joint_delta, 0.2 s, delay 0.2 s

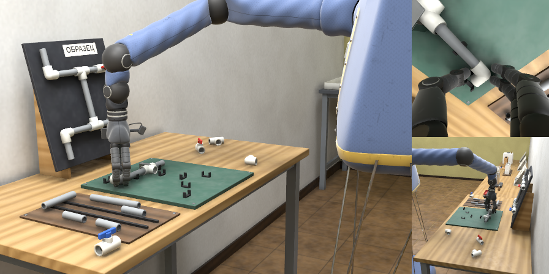R joints 96 24 -114 90 -67 6 36, 821 -94 29, 0 3 -100, -50 87 3, 43, tips 0 -33 176, 15 32 178, -15 32 178. Torso joints 759. Base. Camera 129 1412 514, 26 -94 -22, -96 -26 -1

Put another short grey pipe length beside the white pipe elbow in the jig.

R505502503503496503501503t500497501i500502500m500501500 B500500500
